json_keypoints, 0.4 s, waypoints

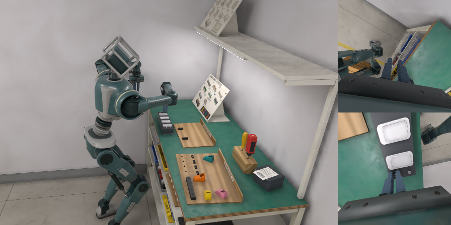R 469 112 63, 0 0 -100, -95 31 0, 8. L 318 329 181, 0 0 -100, 100 -3 0, 16. Base. Camera -526 -1661 997, 46 78 -42, 87 -48 5
{"right": {"points": [469.8, 111.2, 183.2, 482.6, 107.2, 63.1, 456.3, 116.0, 63.2]}, "left": {"points": [318.2, 329.7, 300.9, 336.0, 328.7, 180.9, 300.3, 329.8, 180.9]}, "base": [0.0, 0.0, 0.000]}

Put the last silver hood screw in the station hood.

{"right": {"points": [469.9, 111.3, 183.2, 489.7, 104.9, 63.1, 449.2, 118.3, 63.2]}, "left": {"points": [318.2, 329.8, 300.9, 336.1, 328.7, 180.9, 300.4, 329.8, 180.9]}, "base": [-0.1, -0.1, 0.000]}
